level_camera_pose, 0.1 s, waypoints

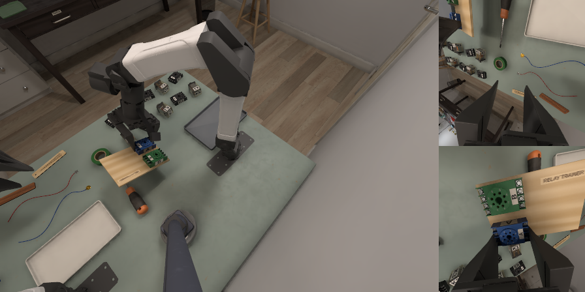R -239 522 283, -26 93 -27, -66 -38 -65, 60. L -483 442 147, 24 90 37, -65 44 -63, 52. Camera 626, 0 88 47, 100 0 0
R440630321474593473434462435060 L379611287524590537435544437052

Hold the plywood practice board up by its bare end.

R436629322470590468436456437049 L383609288528587541437549440050
